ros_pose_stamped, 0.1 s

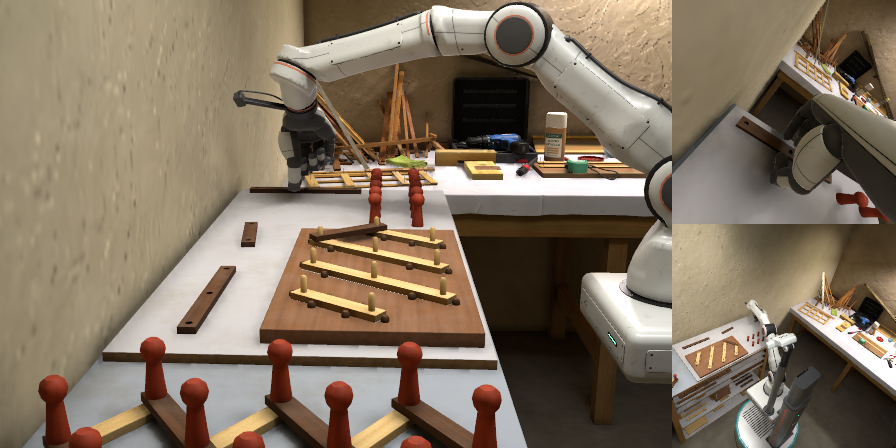R 715 -371 17, 0 -1 -100, -2 -100 1, 15, tips 24 41 154, 24 92 156, 9 61 105, -14 57 94, -30 56 84. Base. Camera 543 1243 363, 5 -97 -25, -100 -5 -1
pose: {position: {x: 0.7154, y: -0.3707, z: 0.0168}, orientation: {x: 1.000, y: -0.010, z: -0.002, w: 0.004}}
gripper: {position: 0.0147}
thumb: {thumb_x: 0.0239, thumb_y: 0.0408, thumb_z: 0.1545}
index: {index_x: 0.0243, index_y: 0.0924, index_z: 0.1565}
middle: {middle_x: 0.0087, middle_y: 0.0612, middle_z: 0.1052}
ring: {ring_x: -0.0138, ring_y: 0.0569, ring_z: 0.0937}
little: {little_x: -0.0303, little_y: 0.0557, little_z: 0.0844}
base: {forward: 0.0000, left: 0.0000, turn_left: 0.000}

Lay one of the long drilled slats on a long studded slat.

pose: {position: {x: 0.7153, y: -0.3702, z: 0.0157}, orientation: {x: 1.000, y: -0.010, z: -0.002, w: 0.004}}
gripper: {position: 0.0075}
thumb: {thumb_x: 0.0249, thumb_y: 0.0458, thumb_z: 0.1545}
index: {index_x: 0.0253, index_y: 0.0874, index_z: 0.1565}
middle: {middle_x: 0.0083, middle_y: 0.0617, middle_z: 0.1051}
ring: {ring_x: -0.0139, ring_y: 0.0572, ring_z: 0.0932}
little: {little_x: -0.0301, little_y: 0.0558, little_z: 0.0844}
base: {forward: -0.0001, left: 0.0000, turn_left: 0.000}
